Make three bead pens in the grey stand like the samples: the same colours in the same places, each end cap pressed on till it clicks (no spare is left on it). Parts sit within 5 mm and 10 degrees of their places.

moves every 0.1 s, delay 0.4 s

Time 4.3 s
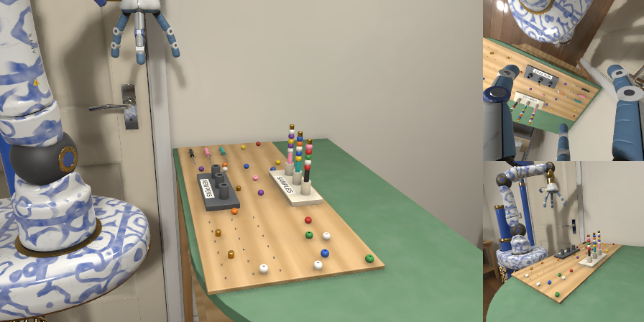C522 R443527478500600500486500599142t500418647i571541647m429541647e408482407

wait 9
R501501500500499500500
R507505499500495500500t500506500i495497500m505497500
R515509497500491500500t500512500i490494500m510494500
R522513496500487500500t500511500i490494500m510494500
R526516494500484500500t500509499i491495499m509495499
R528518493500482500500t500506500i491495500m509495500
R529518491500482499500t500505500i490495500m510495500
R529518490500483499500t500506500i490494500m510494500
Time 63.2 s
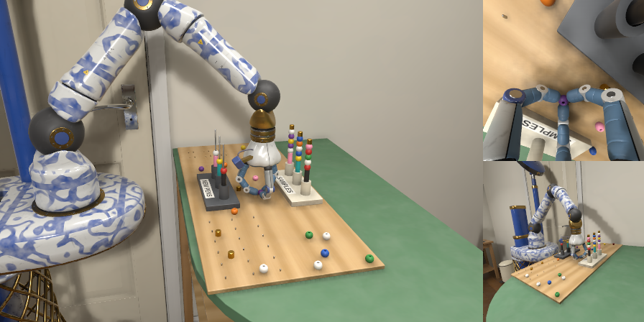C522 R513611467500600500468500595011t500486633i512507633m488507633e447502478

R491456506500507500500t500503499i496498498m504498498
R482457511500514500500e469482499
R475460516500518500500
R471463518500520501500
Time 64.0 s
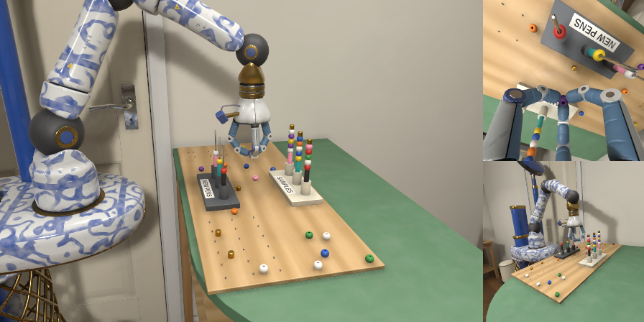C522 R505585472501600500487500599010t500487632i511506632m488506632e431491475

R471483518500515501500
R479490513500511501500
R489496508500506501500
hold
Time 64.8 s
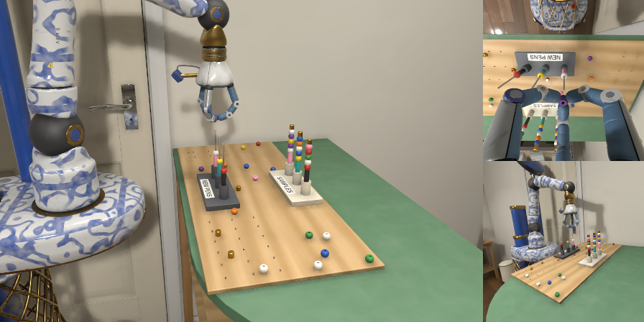C522 R483568485500600500529500596010t500487632i511507632m488506632e409482460

R500516500
R500513500i496497497
R500513500
R500516500
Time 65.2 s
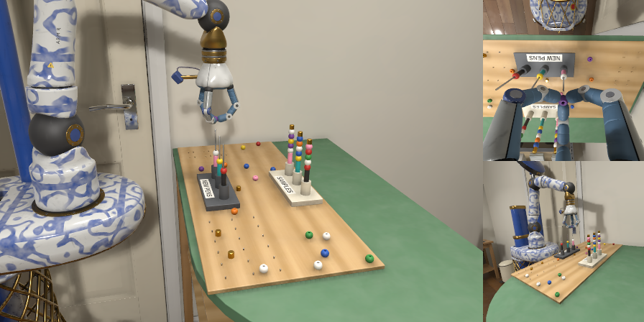C522 R483571485500600500529500596010t500487632i511507632m488506632e410483462

R500523500
R500528500
R500526500
R500519500
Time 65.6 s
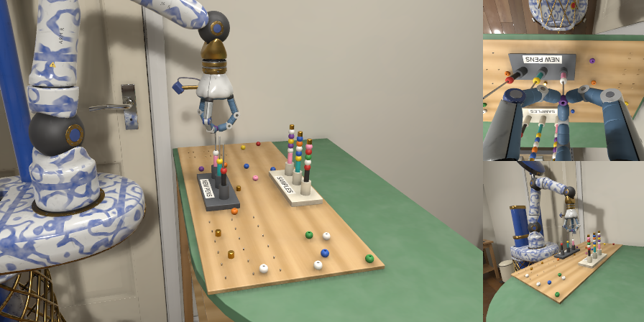C522 R483576485500600500529500596010t500487632i511506632m488506632e411483463

R500509500
hold
R500500500
hold
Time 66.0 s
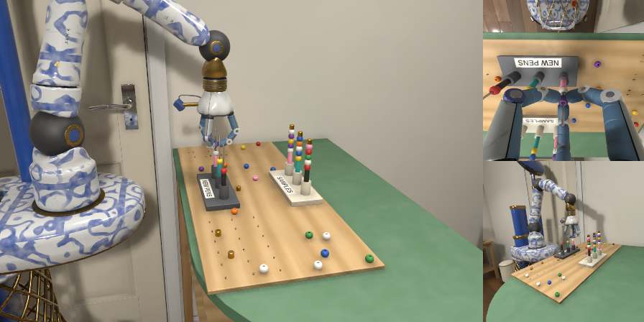C522 R483587485500600500529500596010t500487632i511506632m488506632e414484468

Ri497498498m502498499
Rt500501500i499499500m501499500
R500500500t500499500i501500500m499500500
R500501500t500498500i501501500m499501500
Ri502501499m498501499
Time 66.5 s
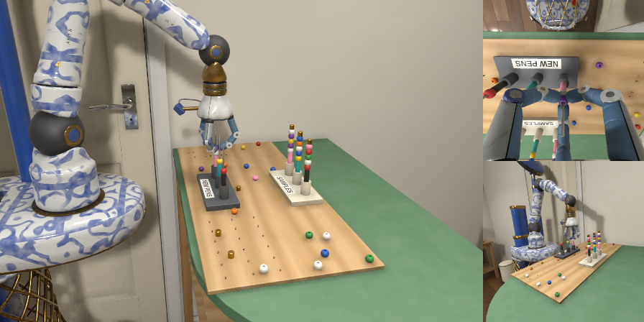C522 R483588485500600500529500596010t500487632i511506632m488506632e415485470

Rt500497500i502501500m498502500
R500498499t500495500i505503500m495503500
R500489499t500493500i507504500m494504500
R500478500m495503500
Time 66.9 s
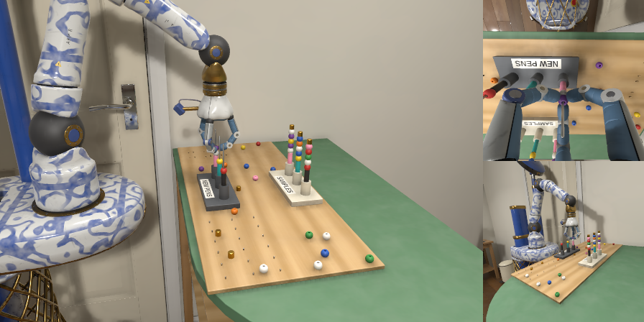C522 R483588485500600500529500596013t500485633i512507633m487507633e415485470

R501464501
R503457504
R514471516e502503512
R525494530
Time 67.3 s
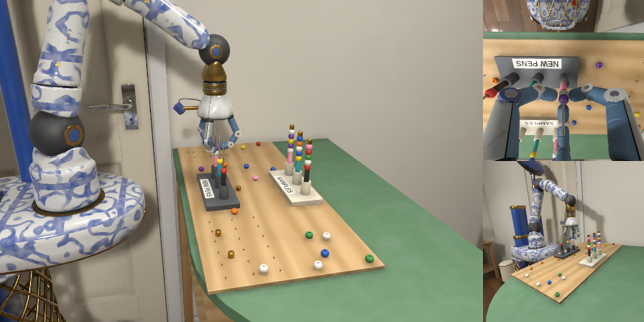C522 R483586485500600500529500596025t500479633i518510632m482510632e413484467

R531517538
R529531534
R526540530
R523545528
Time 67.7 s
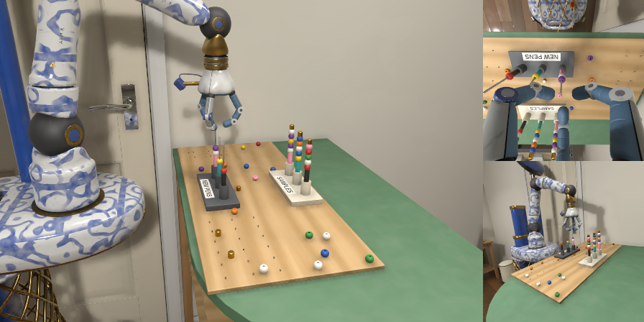C522 R485572488500600501529499596029t500477632i520511632m480511632e412484466

R519547523
R515546517
R510538510e515518518
R505527505
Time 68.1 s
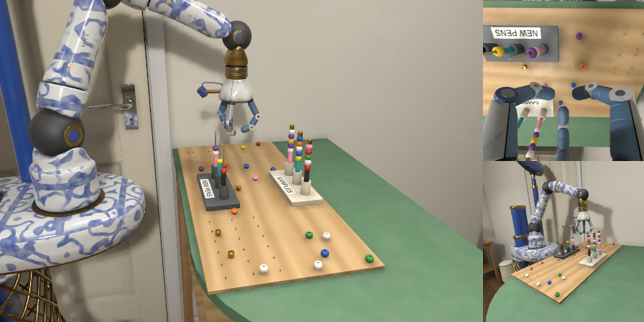C522 R497583502499600500529501596029t500477632i520511632m480511632e424492485

R501514502
R500505500500500499500
hold
hold
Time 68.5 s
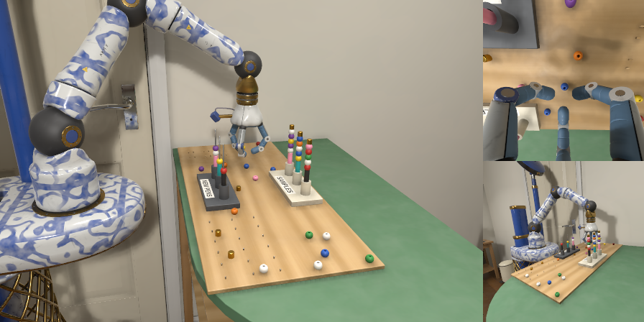C522 R504601510499600500529501596029t500477632i520511632m480511632e433502495

R500508499t500503500i498499500m502499500
R500516499t500506500i496498500m504498500
R500517499
R500511500t500504500i496498500m504498500
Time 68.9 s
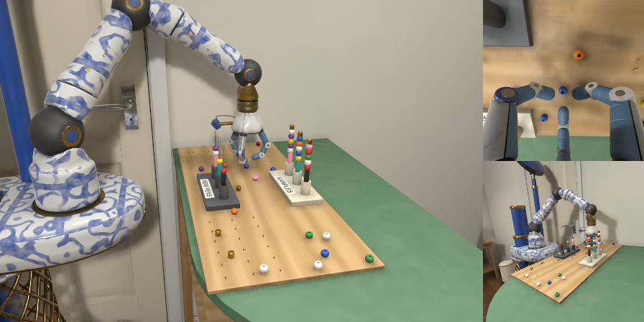C522 R504605510500600500529500596029t500477632i520511632m480511632e434503496

R499505500t500503500i496498500m504498500
Rt500503500i496498500m504498500
Rt500504500i496498500m504498500
R500499500t500504500i496498500m504497500
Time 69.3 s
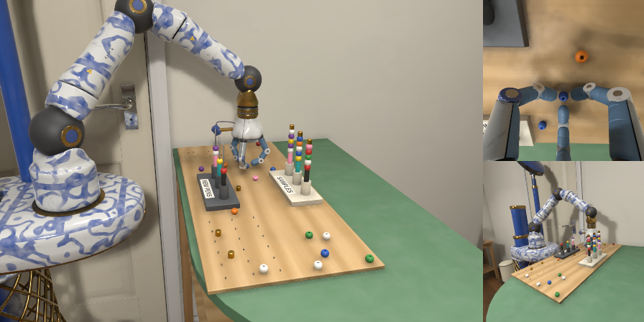C522 R504610510500600500530500596021t500482632i517510632m484509632e436505497

R500493500t500504500i496498500m504497500
R500485498t500500499i499499499m501499499
R497473493t500502497i496497496m504498496
R494462488m505498495
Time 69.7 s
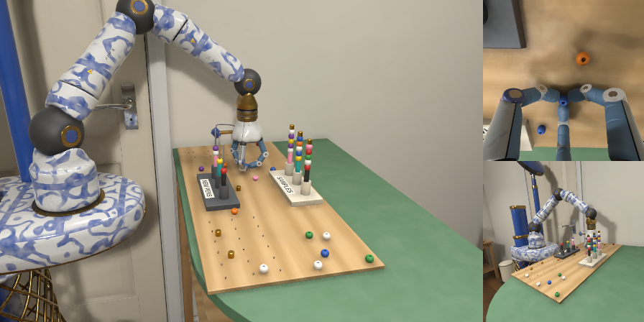C522 R504611510500600500530500596013t500486633i513508632m487508632e436505497

R491456479t500504498i495497497m505497497
R488455472e478477475
R485457466i495499498e477477472
R483459464e477478469
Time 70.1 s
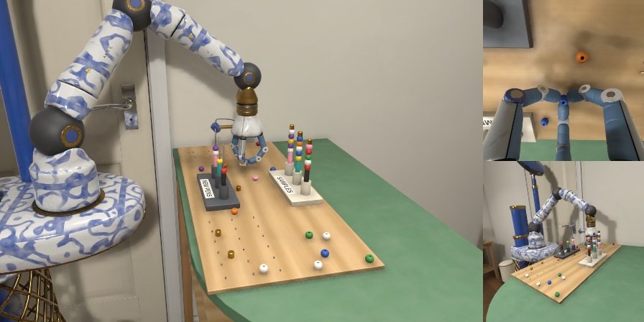C522 R503603508500600500529500596010t500487632i512506632m489507632e432500493

R483462461
R482466459
R481471457
R481476459
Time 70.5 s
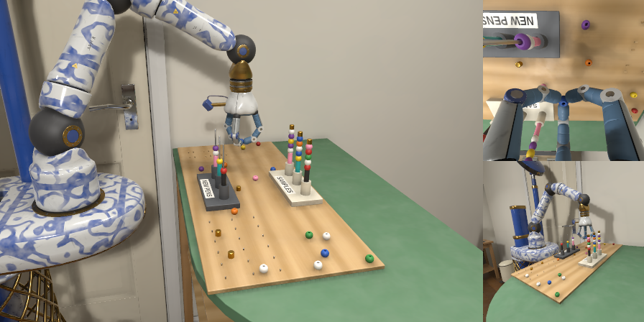C522 R498585496501600500529499596009t500488632i511506632m488507633e422490481

R485484467
R489492476
R495498487t500502499m506497496
hold
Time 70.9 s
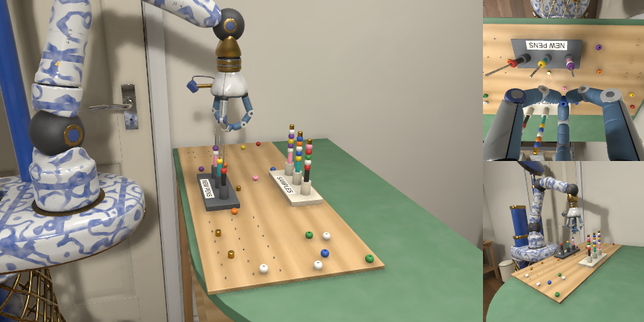C522 R491572482501600501529499596009t500488632i511506632m488507633e415484468

R500500500
hold
R500501500
R500507500
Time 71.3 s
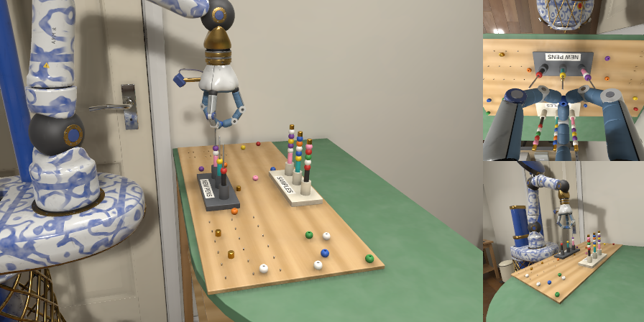C522 R487568471500600500529500596010t500488632i511506632m488507633e410482458

R499513500
R499514500
R500513500
R500513500
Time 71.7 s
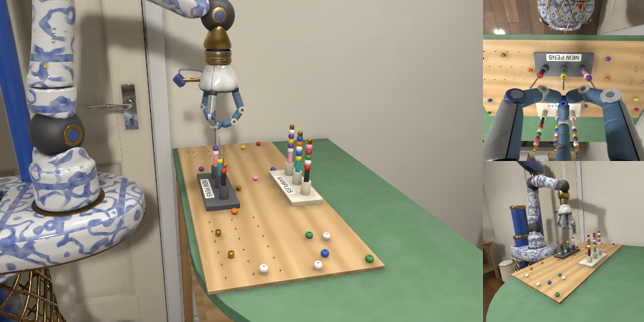C522 R487569471500600500529500596010t500487632i511506632m488507633e410482459

R500516500
R500523500
R500528500
R500525500
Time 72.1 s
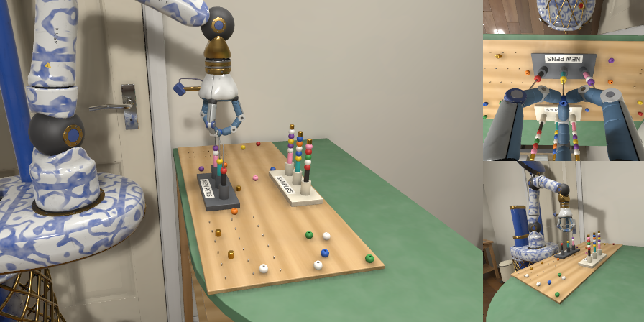C522 R487574471500600500529500596010t500487632i511506632m488507633e411483460

R499518500
R500510500i496500499m506496496
hold
hold
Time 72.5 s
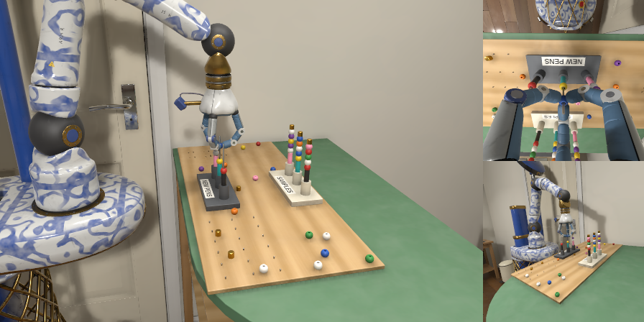C522 R487583471500600500529500596010t500487632i511506632m488507633e414484465

hold
hold
hold
Rt500501499i498499499m503498498
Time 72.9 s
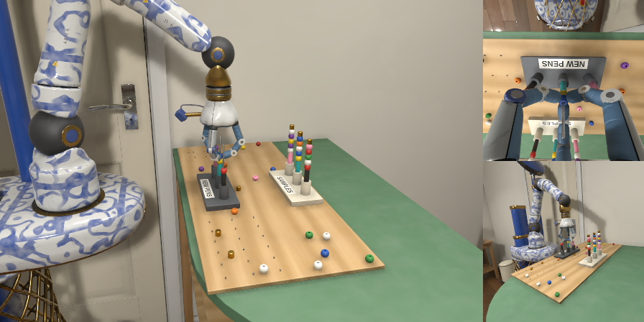C522 R487588471500600500529500596010t500487633i511507633m489507632e416485467

R500500500t500500499i499500500m501500500
Rt500499500i501501500m499500500
Rt500498500i502501500m498501500
Rt500498500i502502500
R500499500t500497500i503502500m498502500
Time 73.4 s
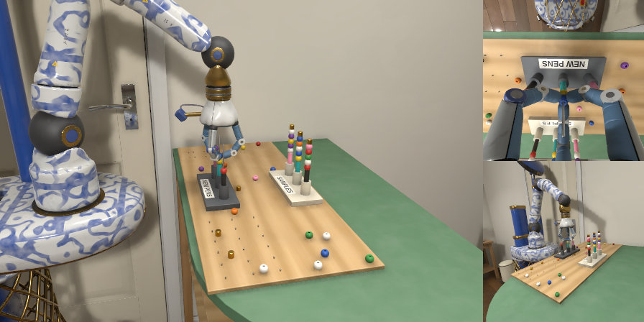C522 R487588471500600500529500596010t500487633i511507633m489507632e416484467

R500490500t500492500i507504500m493504500
R500479499
R500465499
R504457496
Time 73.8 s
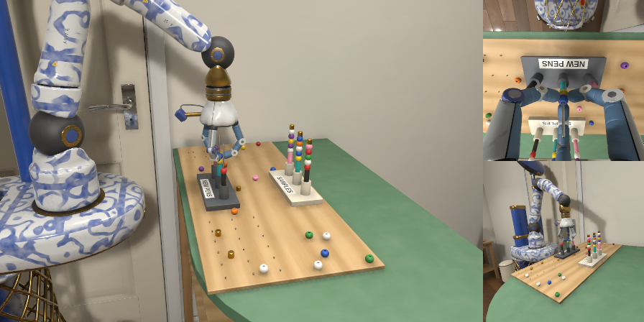C522 R487588471500600500529500596015t500484633i513509633m486508633e416484467

R517469484i501500500
R531489471e524508523
R538507465500500501500
R539516464
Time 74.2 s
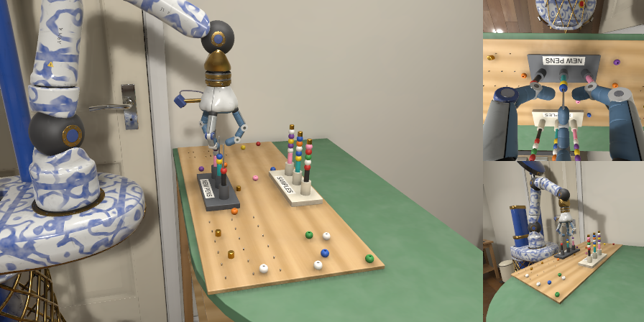C522 R487577471501600500529500596029t500477633i519512633m480511633e413483463

R538522463
R538524464
R537525465
R537526465
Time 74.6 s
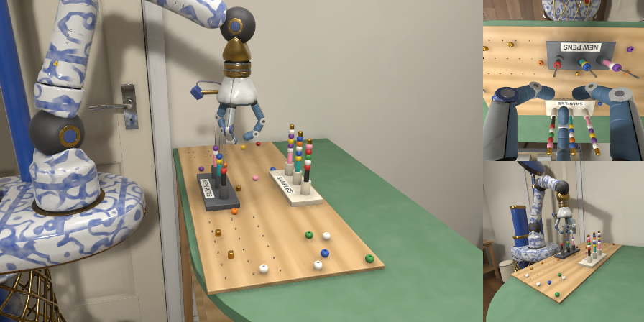C522 R501575457499600500529500596030t500477633i520512633m480512633e425488470

R537527465
R537527466e542532488
R536527466
R536527466
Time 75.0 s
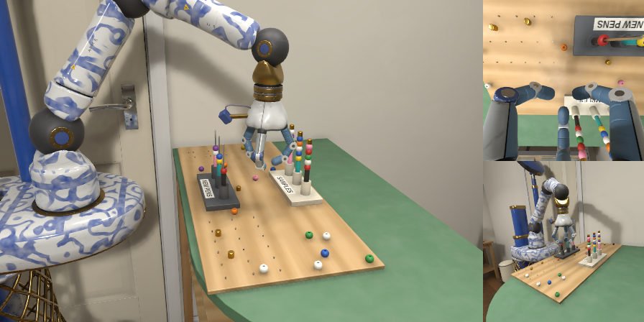C522 R515584444499600500529500596030t500477633i520512633m480512633e441495472

R535527466
R533525469
R526519476
R518512484
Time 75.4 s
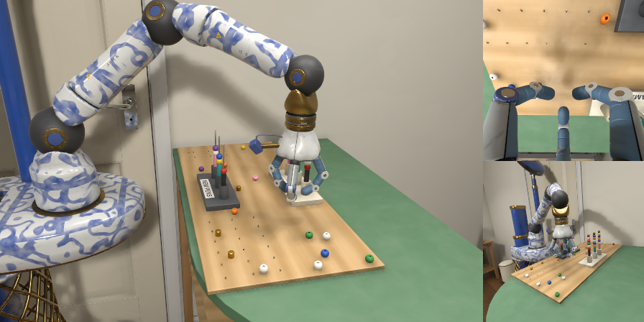C522 R530595430499600500529500596030t500477633i520512633m480512633e459509466

R509506492
hold
hold
hold
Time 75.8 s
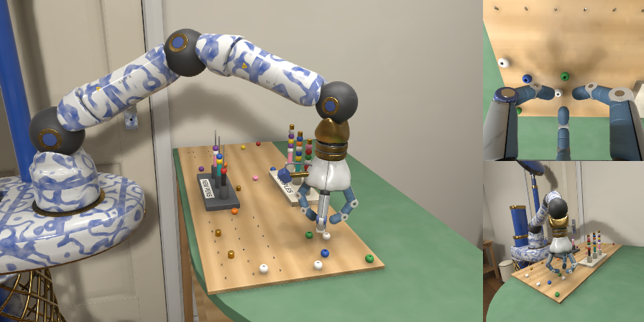C522 R543604419499600500529500596030t500477633i520512633m480512633e471523455

R501508500t500505500i495497500m504497500
R501516501
R500516501t500505500m505497500
R500511501t500504500i495497499m505498500
